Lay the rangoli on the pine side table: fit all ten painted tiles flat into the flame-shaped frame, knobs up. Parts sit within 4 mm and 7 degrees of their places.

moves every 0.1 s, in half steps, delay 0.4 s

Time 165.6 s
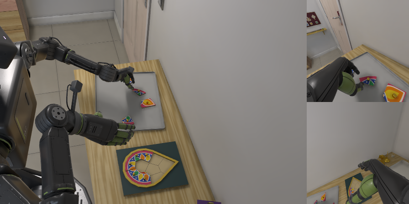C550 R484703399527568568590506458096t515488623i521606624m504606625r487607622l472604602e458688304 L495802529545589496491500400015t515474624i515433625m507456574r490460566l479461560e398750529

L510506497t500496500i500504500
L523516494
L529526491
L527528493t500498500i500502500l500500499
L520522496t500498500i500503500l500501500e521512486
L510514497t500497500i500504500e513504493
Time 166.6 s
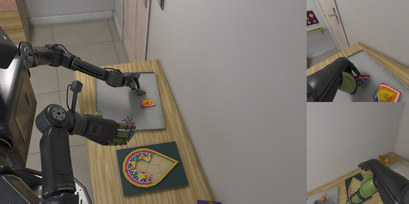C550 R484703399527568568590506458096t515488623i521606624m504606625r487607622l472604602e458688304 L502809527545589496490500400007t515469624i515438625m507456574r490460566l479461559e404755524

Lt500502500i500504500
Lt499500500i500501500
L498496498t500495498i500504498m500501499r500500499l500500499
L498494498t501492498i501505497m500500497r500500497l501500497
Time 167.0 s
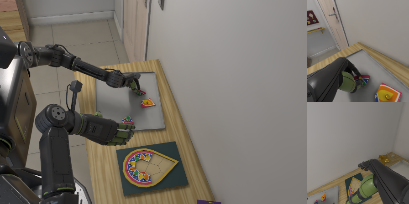C550 R484703399527568568590506458096t515488623i521606624m504606625r487607622l472604602e458688304 L502810527545589496490500400002t515466624i516442625m507456574r490460566l479461560e404755523

L500492500i501506498
L500490500m500500497r500500497
L498484498m500500497r500500497l500500498
L498480498t500495499m500500497l500500498
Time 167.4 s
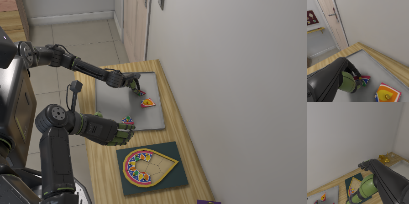C550 R484703399527568568590506458096t515488623i521606624m504606625r487607622l472604602e458688304 L502810527545589496490500400001t515466624i516444625m507456573r490460566l478461559e404755523

L498476498m500500497r500500497l500500498
L500474500m500500497r500500497l500499498
L498482500
Lt501493498i501506498m500500497r500499498l500499498
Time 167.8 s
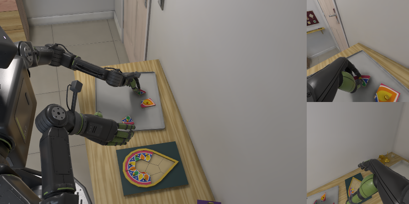C550 R484703399527568568590506458096t515488623i521606624m504606625r487607622l472604602e458688304 L502808527545589496490500400000t515465624i516444625m507456569r490460562l479461556e404754524

hold
hold
L501492494500504500500r499498499l500499499
L503484486500510500500
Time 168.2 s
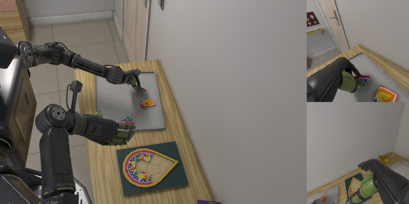C550 R484703399527568568590506458096t515488623i521606624m504606625r487607622l472604602e458688304 L502804527545589496490500400000t515465624i516445625m507456566r490460559l478460554e404753525

L503476474502520500500
L506472459500528500500
L510470445500534500500
L513468432500536500500e507486509
L514474424500536500500e511490505
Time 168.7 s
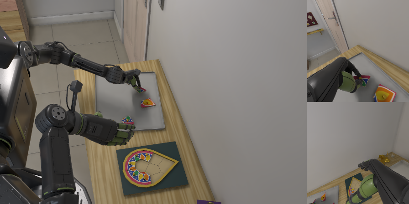C550 R484703399527568568590506458096t515488623i521606624m504606625r487607622l472604602e458688304 L502803526545589494487500401000t515465624i516444625m507456564r490458557l478459552e404752526

L516482420500536500500e514498499
L516490418500538500500
L516496420500538500500
L516498420498538498500
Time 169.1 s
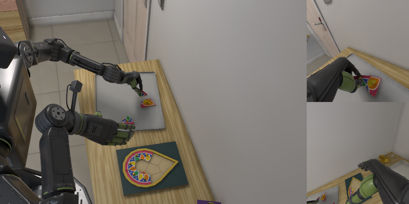C550 R484703399527568568590506458096t515488623i521606624m504606625r487607622l472604602e458688304 L504797514542589484464500407000t515465624i516444625m507456564r490458557l478458552e404750528

L516498420498538498500
L516496422500536500500
L518498420500536500500
L518498420500536500500e535502486
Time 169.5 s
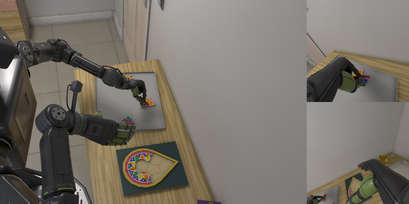C550 R484703399527568568590506458096t515488623i521606624m504606625r487607622l472604602e458688304 L508795497536589473440501420000t515465624i516444625m507456564r490458557l478458552e407750527

L516498420500538500500
L516496420500538500500
L516496418498536500500
L518498420498536500500
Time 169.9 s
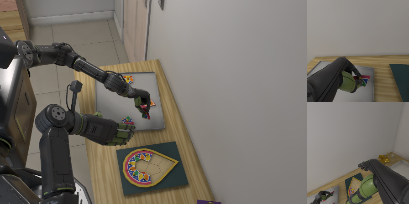C550 R484703399527568568590506458096t515488623i521606624m504606625r487607622l472604602e458688304 L511795479527589464420500440000t515465624i516444625m507456564r490458557l478458552e413752523

L518498420500536500500
L518496420500536498500
L516496420500538498500e551490469
L516498420500538500500e555486466
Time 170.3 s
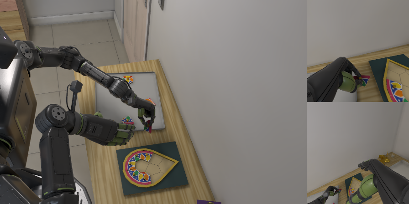C550 R484703399527568568590506458096t515488623i521606624m504606625r487607622l472604602e458688304 L515795461516589457406500465000t515465624i516444625m507456564r490458557l478458552e421753519

L518498420500536500500
L518498418498536500500
L516496418498536500500
L514502422500536500500
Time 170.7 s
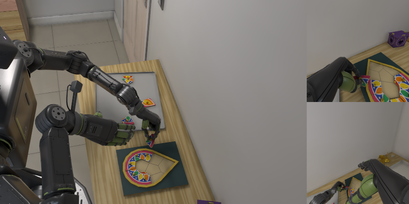C550 R484703399527568568590506458096t515488623i521606624m504606625r487607622l472604602e458688304 L518795443504589454400500493000t515465624i516444625m507456564r490458557l478458552e432752512

L515508430500534498500
L512518440500530498500
L509524453500526500500
L505526467500518500500
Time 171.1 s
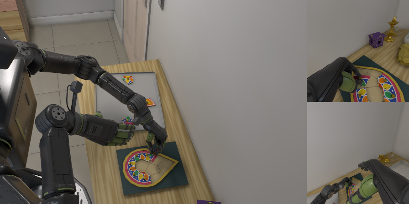C550 R484703398527568568590506458096t515488623i521606624m504606625r487607622l472604602e458688304 L522795425491589455402500520000t515465624i516444625m507456564r490458557l478458552e443750502

L502526482500512498500
L499522492
L498514498500502500500
hold
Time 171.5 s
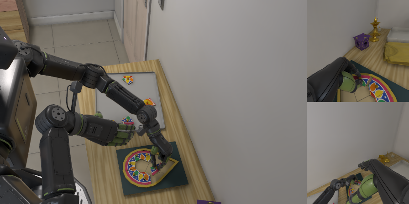C550 R484703398527568568590506458096t515488623i521606624m504606625r487607622l472604602e458688304 L524799412480589458409500542000t515465624i516444625m507456564r490458557l478458552e451749488

hold
hold
hold
hold
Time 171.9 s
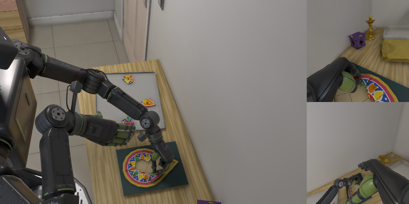C550 R484703398527568568590506458096t515488623i521606624m504606625r487607622l472604602e458688304 L525804409478589459412500547000t515465624i516444625m507456564r490458557l478458552e452750483

L498498502
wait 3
Lt502493498i500505498
hold
L498496502
hold
hold
